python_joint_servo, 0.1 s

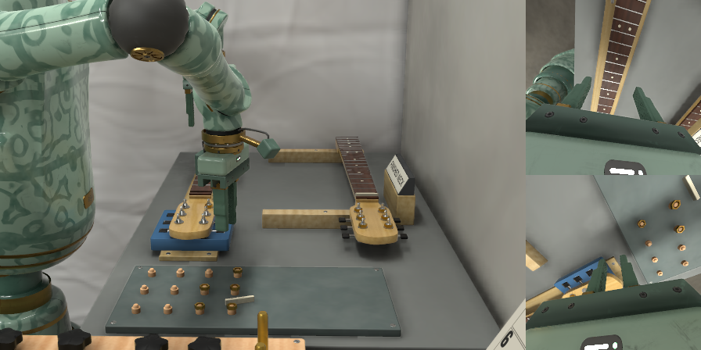R joints 112 27 -122 114 -107 73 -101, 408 -110 67, 0 1 -100, -29 -96 -1, 24. L joints 80 76 -71 134 128 -116 6, 343 313 141, 0 0 -100, 100 0 0, 75. Torso joints 339. Base. Camera 502 -1183 469, -3 96 -29, 100 3 -1
right.servo_j([1.957, 0.471, -2.126, 1.995, -1.875, 1.270, -1.757])
right.gripper.move(0.024)
left.servo_j([1.394, 1.329, -1.238, 2.340, 2.226, -2.031, 0.101])
left.gripper.move(0.075)
torso.move(0.339)
base.move(0.000, 0.000, 0.000)

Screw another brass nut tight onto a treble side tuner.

right.servo_j([1.963, 0.560, -2.200, 1.977, -1.878, 1.227, -2.019])
left.servo_j([1.394, 1.329, -1.238, 2.339, 2.226, -2.031, 0.101])
